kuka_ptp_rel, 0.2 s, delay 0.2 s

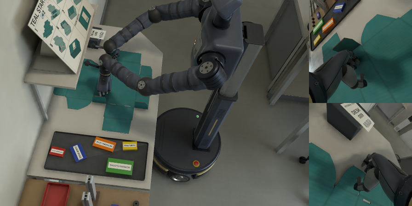R joints 58 15 -83 57 45 -91 136, 583 -171 11, 0 17 -98, 1 -98 -17, 22, tips 17 21 106, 17 73 108, 6 43 74, -10 40 66, -21 39 59. L joints 53 -2 -66 43 33 -91 134, 585 47 6, 1 -30 -96, 1 -96 30, 21, tips 17 -21 106, 17 -71 107, 6 -43 74, -10 -40 66, -22 -40 59. Torso joints 774. Base. Camera 329 1092 1531, -3 -55 -83, -99 -10 10

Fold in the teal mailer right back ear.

R: PTP_REL {A1 0.02, A2 -0.06, A3 0.01, A4 -0.12, A5 0.00, A6 0.02, A7 -0.06}
R: GRIP(22.4)
L: GRIP(23.3)
